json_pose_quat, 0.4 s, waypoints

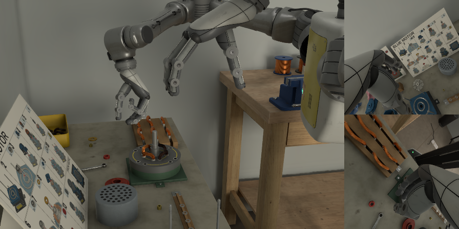R 640 -69 133, 34 40 -85, -82 -32 -47, 17, tips 16 34 134, 26 67 135, 7 67 135, -11 43 72. L 368 351 375, 0 0 -100, -92 -39 0, 104, tips 9 10 133, 25 -112 135, 6 -113 135, -11 -113 131. Base. Camera 321 1020 566, 15 -92 -35, -99 -16 0
{"right": {"position": [0.640, -0.069, 0.133], "rotation": [0.269, -0.812, 0.516, -0.036], "gripper": 0.017, "thumb": [0.016, 0.034, 0.134], "index": [0.026, 0.067, 0.135], "middle": [0.007, 0.067, 0.135], "ring": [-0.011, 0.043, 0.072]}, "left": {"position": [0.368, 0.351, 0.375], "rotation": [0.001, 0.833, -0.553, 0.000], "gripper": 0.104, "thumb": [0.009, 0.010, 0.133], "index": [0.025, -0.112, 0.135], "middle": [0.006, -0.113, 0.135], "ring": [-0.011, -0.113, 0.131]}, "base": [0.000, 0.000, 0.000]}

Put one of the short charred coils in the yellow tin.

{"right": {"position": [0.550, -0.047, 0.148], "rotation": [0.206, -0.923, 0.323, -0.030], "middle": [0.007, 0.068, 0.135]}, "left": {"position": [0.367, 0.350, 0.375], "rotation": [0.000, 0.833, -0.553, -0.001]}}
